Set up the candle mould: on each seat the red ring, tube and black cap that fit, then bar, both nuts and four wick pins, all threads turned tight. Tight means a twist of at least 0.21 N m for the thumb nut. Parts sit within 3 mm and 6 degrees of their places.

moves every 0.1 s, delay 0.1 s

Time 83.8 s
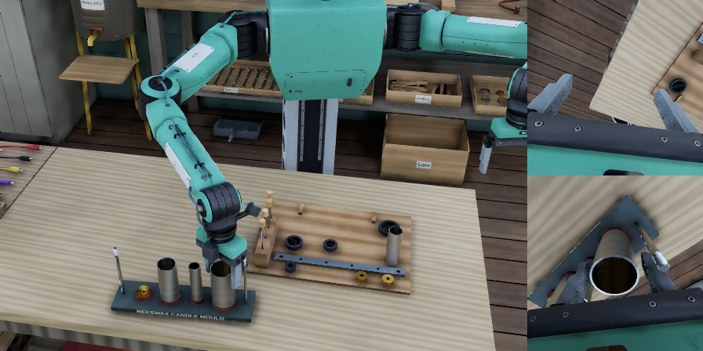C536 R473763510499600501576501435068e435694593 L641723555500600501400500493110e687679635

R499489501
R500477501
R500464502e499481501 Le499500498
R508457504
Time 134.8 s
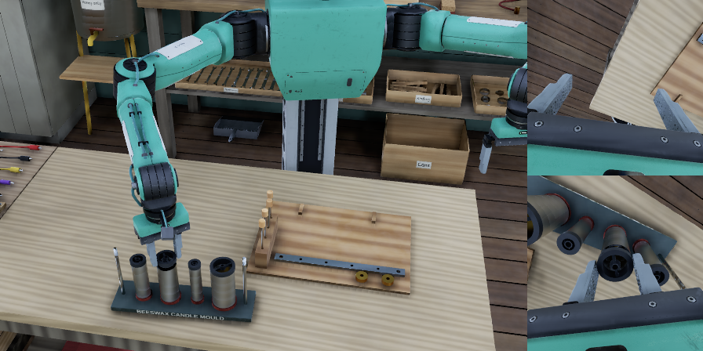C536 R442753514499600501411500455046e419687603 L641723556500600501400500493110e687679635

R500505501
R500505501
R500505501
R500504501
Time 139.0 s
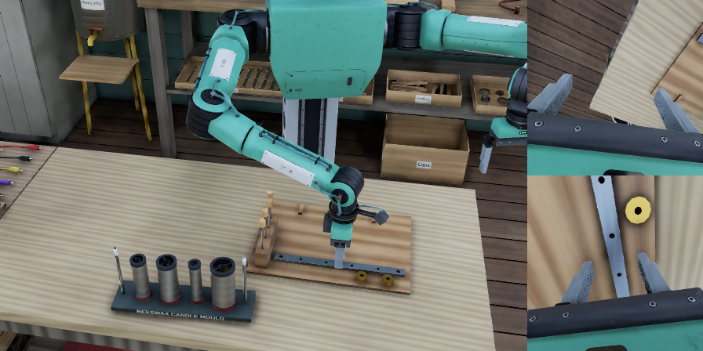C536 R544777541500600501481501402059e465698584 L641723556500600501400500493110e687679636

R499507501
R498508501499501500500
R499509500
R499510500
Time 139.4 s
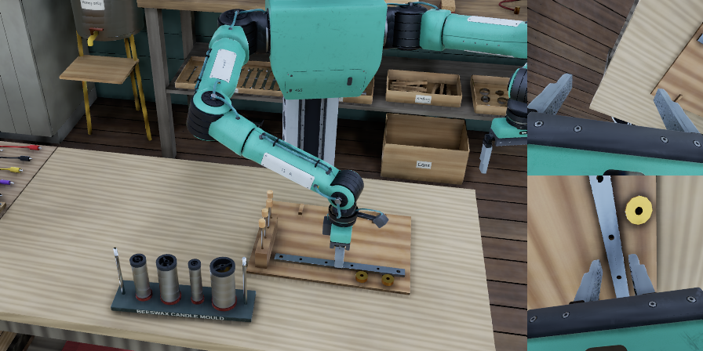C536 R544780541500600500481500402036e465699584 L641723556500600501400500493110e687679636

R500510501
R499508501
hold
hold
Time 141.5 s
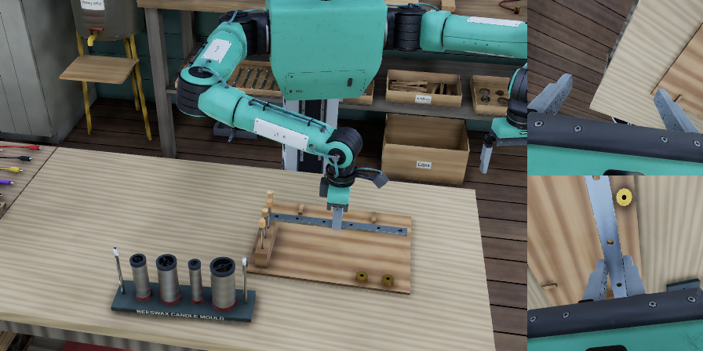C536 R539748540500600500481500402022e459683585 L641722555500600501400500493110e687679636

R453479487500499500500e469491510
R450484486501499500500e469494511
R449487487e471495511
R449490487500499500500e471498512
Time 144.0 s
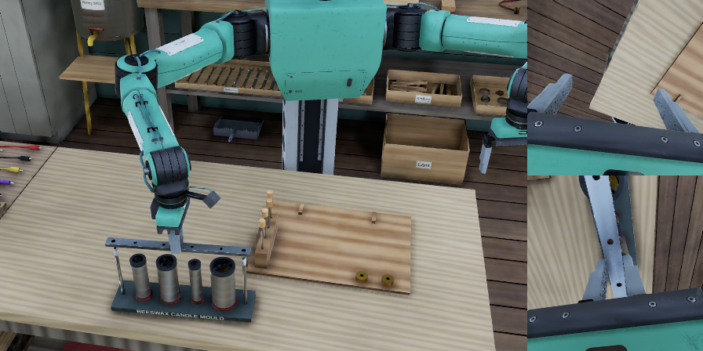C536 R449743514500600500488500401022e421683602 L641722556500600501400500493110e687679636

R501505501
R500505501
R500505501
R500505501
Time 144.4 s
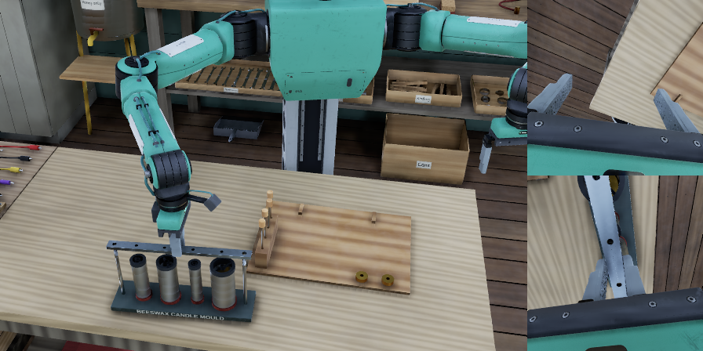C536 R450745514500600500488500401022e421684602 L641722556500600501400500493110e687679636

R500505501
R500505502
R500507502
R500509501
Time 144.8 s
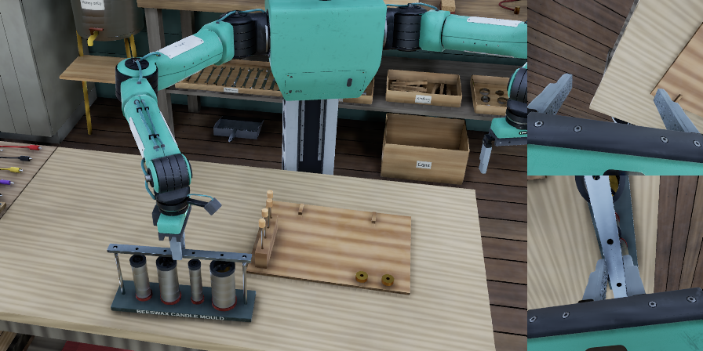C536 R450748514500600500487500401022e421686602 L641723555500600501400500493110e687679636

R500510501
R500510501
R500508501
R500506501
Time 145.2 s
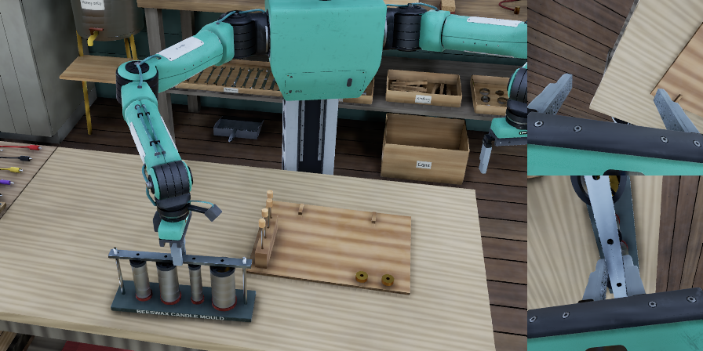C536 R450752514500600500488500401022e421688602 L641723556500600501400500493110e687679636

hold
hold
R500501502500500500523
hold
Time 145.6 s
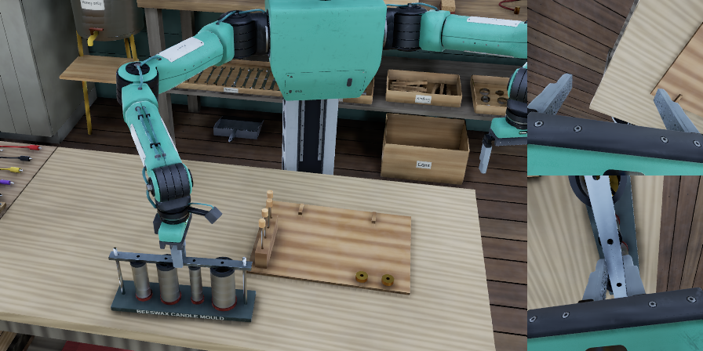C536 R450753514500600500488500401022e421688602 L641722556500600501400500493110e687679636

hold
hold
R500498501
R500492501
R503485501e502492499
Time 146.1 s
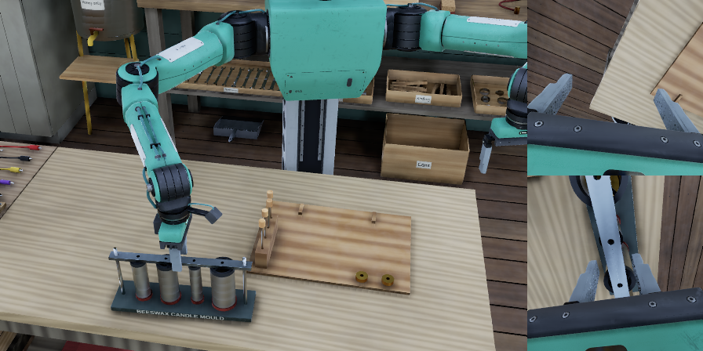C536 R450753514500600500488500401045e421688602 L641723556500600501400500493110e687679636

R515480503499497500500e503489498
R529478505499494500500e507487495
R542481507500491500500
R551486508500489500500
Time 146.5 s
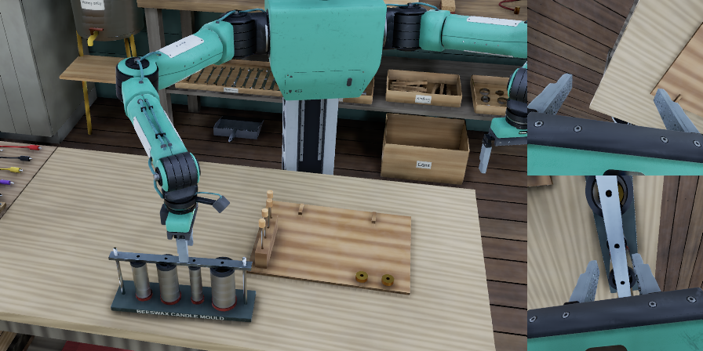C536 R456746515500600499492499400045e422684601 L641722556500600501400500493110e687678636

R555493509500488500500
R555497509500488500500e522497486
R556500509501488500500e525497486
R556501509500489500500e526498486
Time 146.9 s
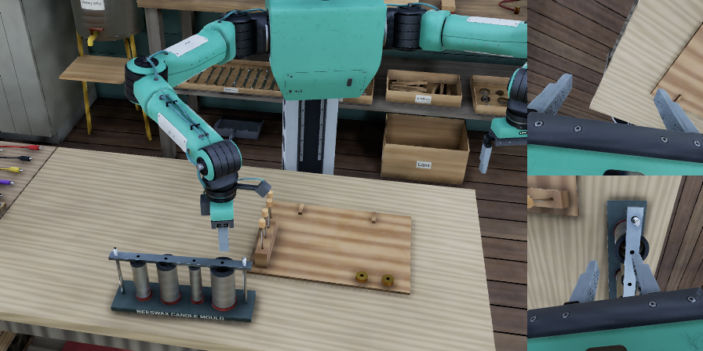C536 R478742518500600499508499400045e429682597 L641723556500600501400500493110e687679636

R556504509500489500500e528500486
R555506510500488500500
R555508509500488500500
R554510509500489499500
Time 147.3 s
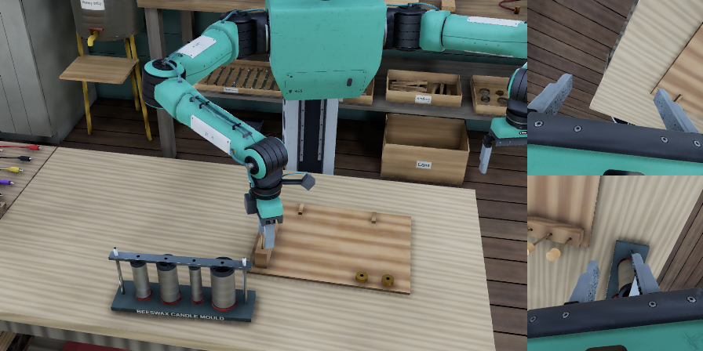C536 R501744521500600500525500403045e440682591 L641723556500600501400500493110e687679636

R554512509500489499500e534506488
R553514509500488500500e537505489
R553516509500488500500e540509489
R552520509500489500500e540513491
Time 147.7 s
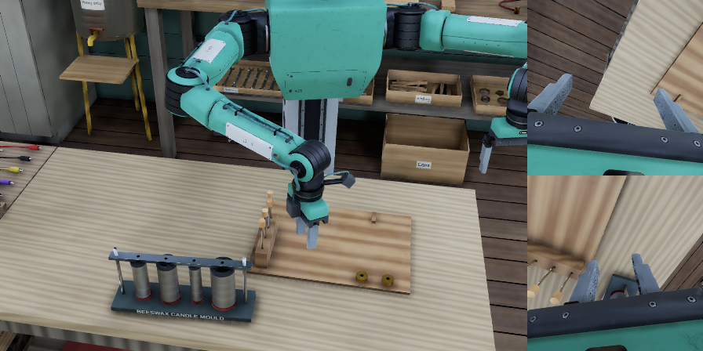C536 R524749525500600500541500409045e454684586 L641722556500600501400500493110e687678636

R550523508500490500500e541514493
R547527508500490499500e539516495
R541531507500491499500e538518496
R533533506499493500500
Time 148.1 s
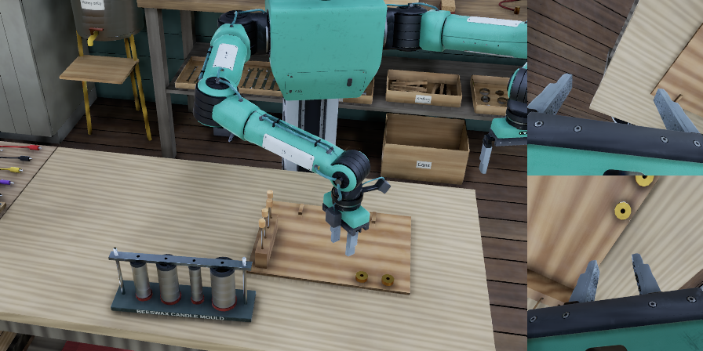C536 R545758528500600501554501416045e471690583 L641723556500600501400500493110e687679636

R523533504499495500500
R513529502
R505522502500499499500
R501515501
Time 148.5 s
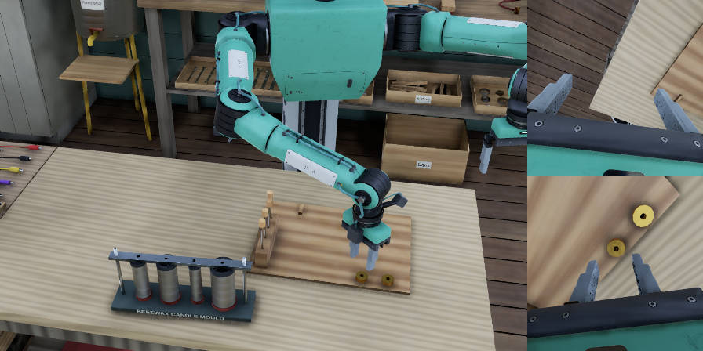C536 R556772529500600501561500420045e482698583 L641723556500600501400500493110e687679636

R499507501
R499502501
hold
hold
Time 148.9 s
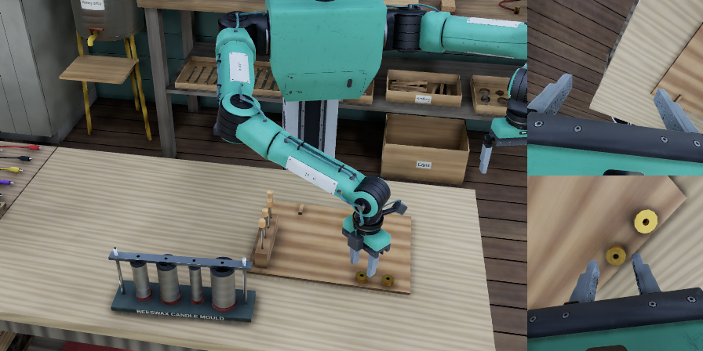C536 R556776529501600501561500421045e483701583 L641723556500600501400500493110e687679636

R500500501500501500500
R500501501500502500500
R500502501500504500500
R499502500499506500500
R499503500499508500500
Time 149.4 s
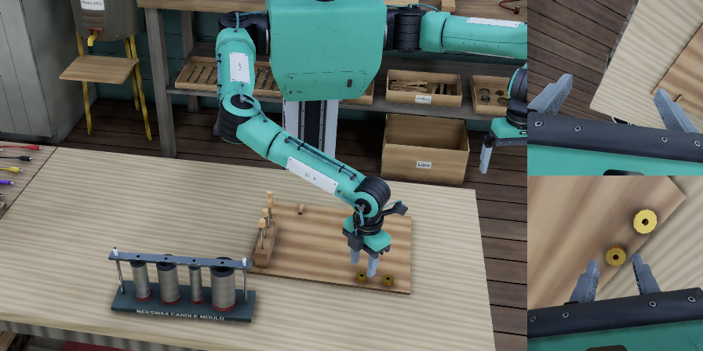C536 R556776529500600501559500419045e483701583 L641723556500600501400500493110e687679636

R499505500500509500500
R499507501500508500500
R499509501500507500500
R499511501500505500500e504503501
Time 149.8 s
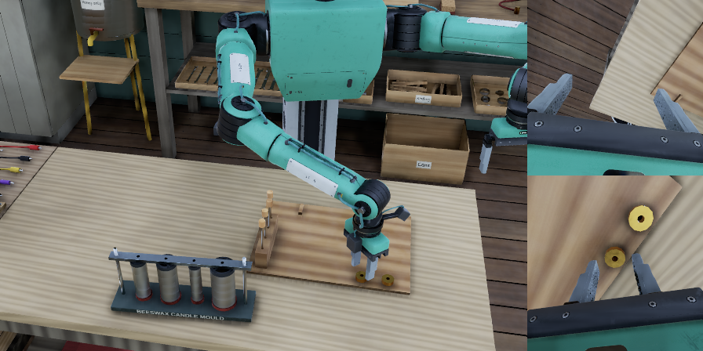C536 R556778529500600500549500413045e483702583 L641723556500600501400500493110e687679636

R499512501
R499510500
R500509501
hold
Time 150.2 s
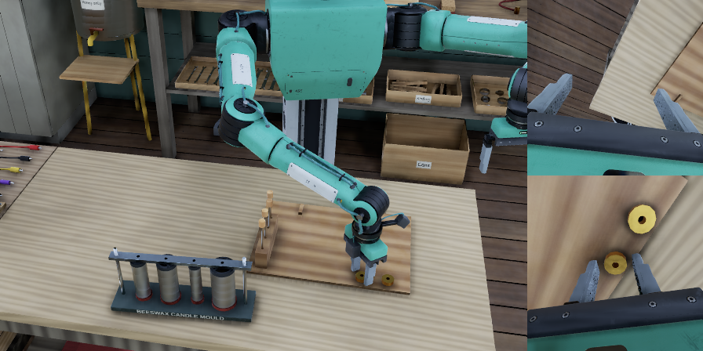C536 R556783529500600500545500411045e484704584 L641723556500600501400500493110e687678636

R499501501
hold
hold
R500500501500500500460
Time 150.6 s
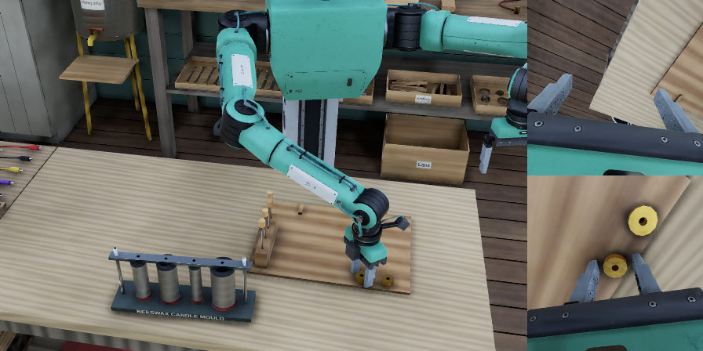C536 R556784529500600500545500411045e485705584 L641723556500600501400500493110e687679636

R500500501500500500460
R499500501500500500460
R499500500500500500490
R499499500500500500490
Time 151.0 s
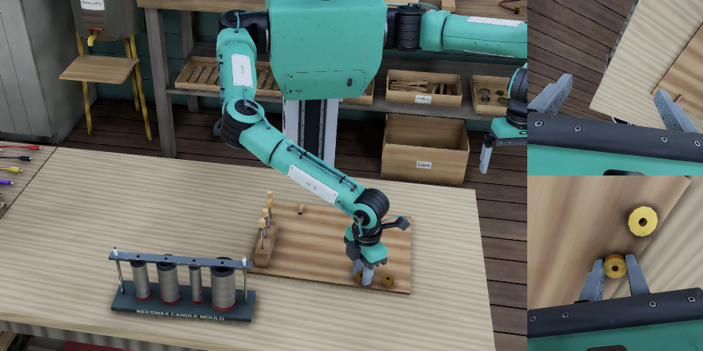C536 R556784529500600500545500411029e485705584 L641723556500600501400500493110e687679636

R500495501500500500490
R498490501
R488483498499496500500
R476477495500492500500
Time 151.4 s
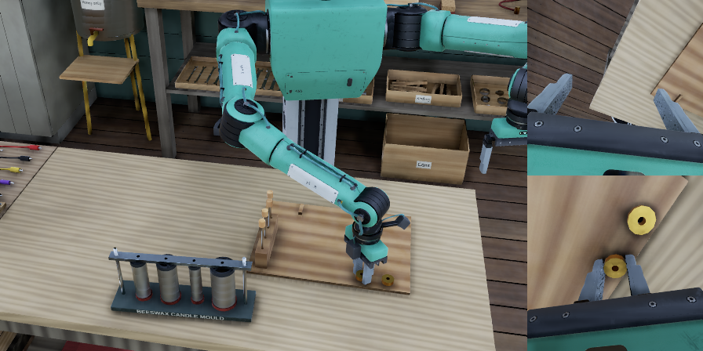C536 R556782529500600500545500411029e484704584 L641723555500600501400500493110e687679636

R465471491500488500500
R458469489500486500500e467481500
R454468488500484500500e466480501
R452468488501484500500e467481503
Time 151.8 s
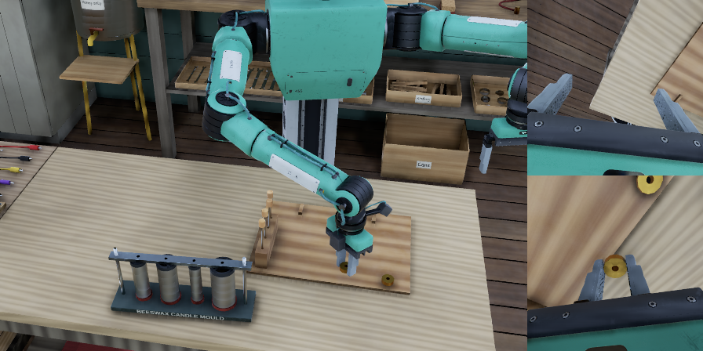C536 R543771525500600500558500419029e472697583 L641723555500600501400500493110e687678636

R452470488501484500500
R452470488500484500500
R452471488500483500500
R452471488500483500500
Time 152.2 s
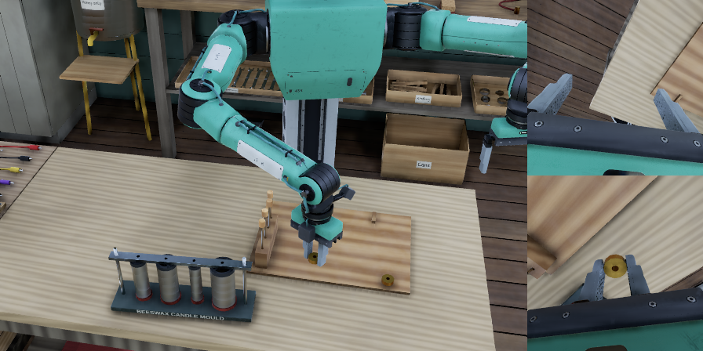C536 R524759520500600500576500435029e458691585 L641723556500600501400500493110e687678636

R451472487500484500500e477485507
R451473488500484501500
R453475488500484500500
R457478489500485500500
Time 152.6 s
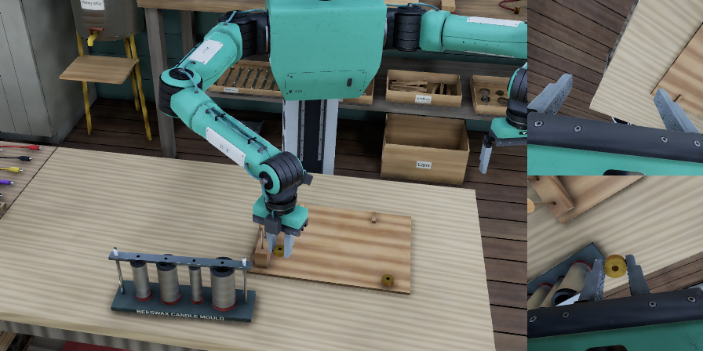C536 R503747514500600500589500455029e447685588 L641723556500600501400500493110e687679636

R462484490500487500500
R469490493500489501500
R482500496
R493507499500498500500
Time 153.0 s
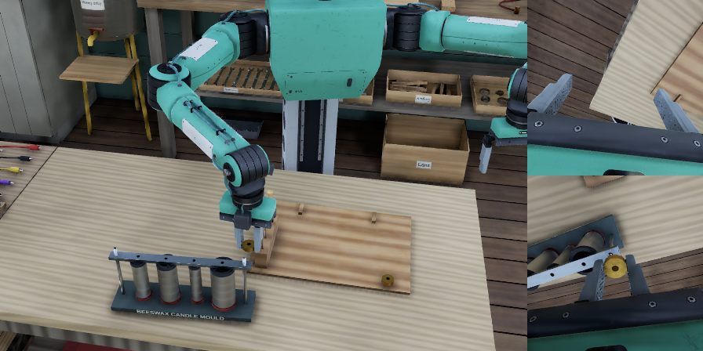C536 R487740510500600501596500473029e442683591 L641722556500600501400500493110e687679636

R500507501
hold
R500500501
hold
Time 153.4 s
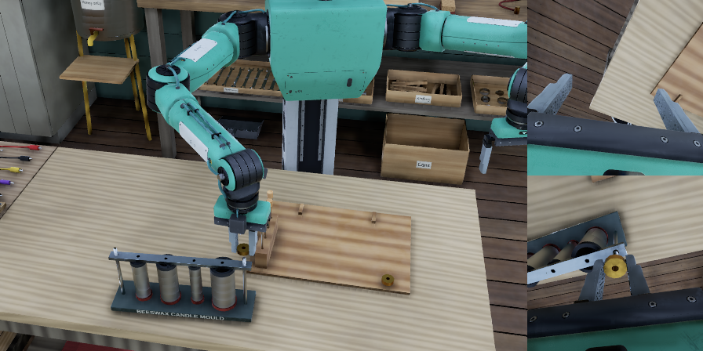C536 R486742509500600501597500475029e441685591 L641723556500600501400500493110e687679636

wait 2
R500502501499500500500e501498499
R500505501
R500507501
R500507501
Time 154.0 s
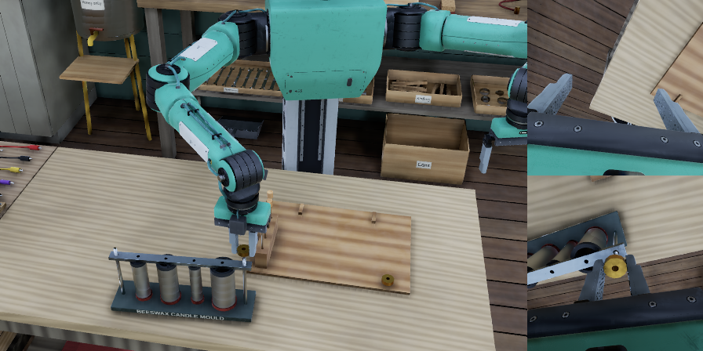C536 R486743509500600500597500475029e441684591 L641722556500600501400500493110e687678636

R500506501
R500506501
R500506501
R500505501
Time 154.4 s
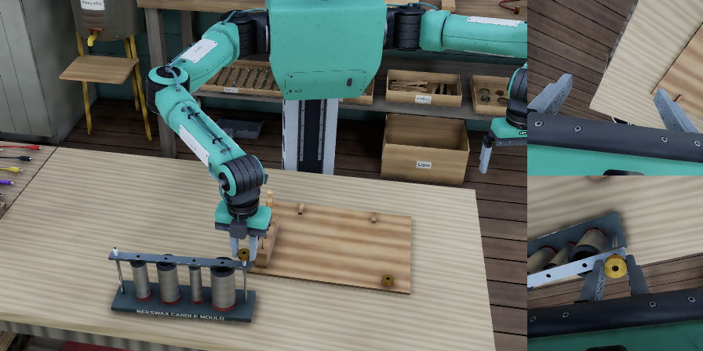C536 R486746509500600500597500475029e441686591 L641723556500600501400500493110e687678636

R500506501
R500507501
R500506501
R500504501
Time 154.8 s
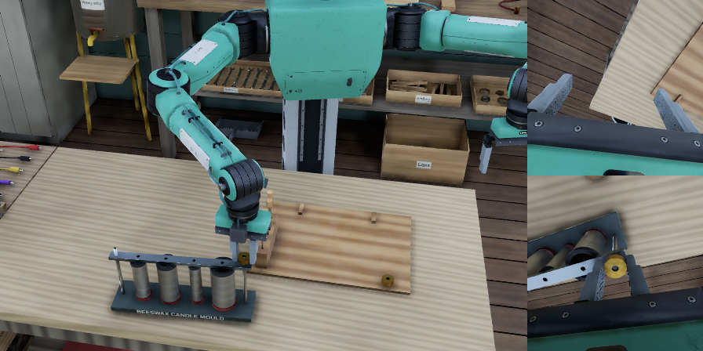C536 R486749509500600500597500475029e441687590 L641723556500600501400500493110e687678636

R500502501
hold
hold
R500502501500522500500
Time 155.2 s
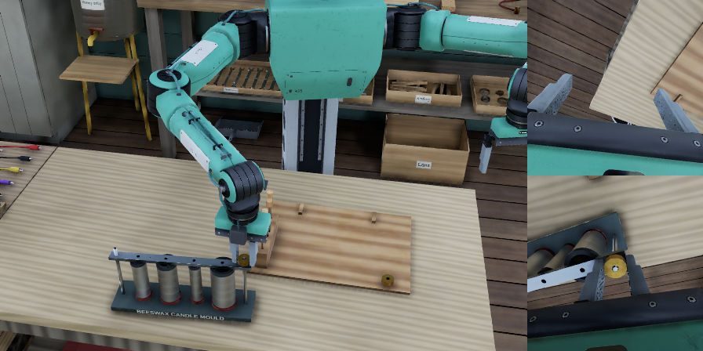C536 R486750509500600500597500474029e441688590 L641722556500600501400500493110e687678636

R500502501500544500500e501497501
R500502502500554500500
R500502502500555500500
R500502502500556500500
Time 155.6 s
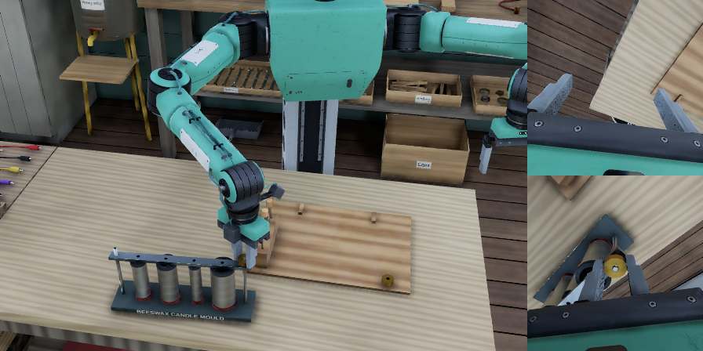C536 R486750509500600500566500425029e441687590 L641723556500600501400500493110e687679636

R500502502500556500500e502498499
R500502502500556500500
R500502502500556500500
R500502502500556499500e501501499
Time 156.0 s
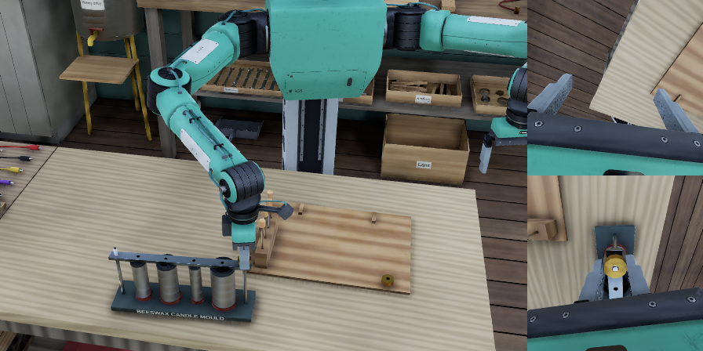C536 R486750509500600500492500400029e442686590 L641722556500600501400500493110e687678636

R500502502500555499500
R500502503500555500500e501497500
R500502503500556500500
R500502503500556499500
